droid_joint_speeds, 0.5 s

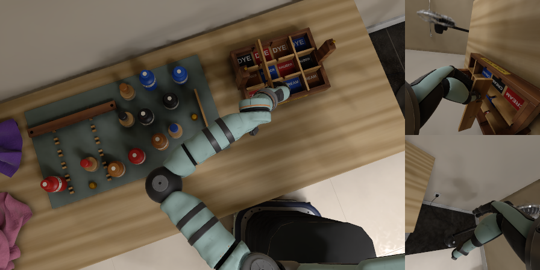R joints 126 121 -97 131 -124 89 -152, 418 -405 1052, 0 0 -100, 96 -30 0, 81, tips 13 -10 103, 18 89 104, 3 90 105. L joints 69 64 -54 107 82 -56 -11, 590 155 903, 51 13 -85, -24 97 1, 1, tips 12 -33 104, 18 -47 105, 3 -46 106. Torso joints 181. Base. Camera 315 357 1978, 12 0 -99, 1 -100 0

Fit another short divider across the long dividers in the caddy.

[0.00, 0.00, 0.00, 0.00, 0.00, 0.00, 0.00, 0.00, 0.000, 0.000, 0.000, 0.000, 0.000, 0.000, 0.000, 0.000, 0.000, -0.06, -0.03, -0.01, -0.02, -0.07, 0.06, -0.03, 1.00, 0.001, 0.002, 0.002, 0.000, 0.000, 0.000, -0.001, 0.002, 0.000, 0.000, 0.000, 0.000, 0.000]
